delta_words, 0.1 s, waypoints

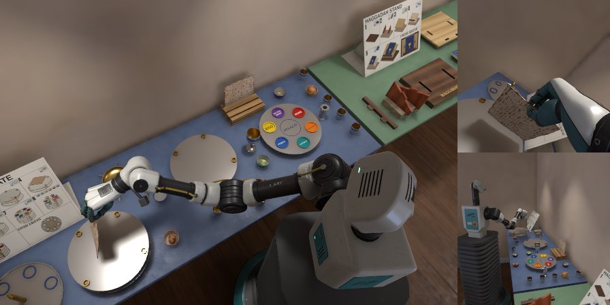R -418 1027 383, -43 86 -28, -73 -51 -45, 0, tips 16 39 124, 21 54 126, 3 53 125, -12 50 122, -28 50 110. Base. Camera 1268, 2 85 53, 100 -2 0

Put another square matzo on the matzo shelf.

R right 3 down 10 near 54 ccw 6 tipleft 6t498513495i499491496m501500500r500498500l500500500 B500500500
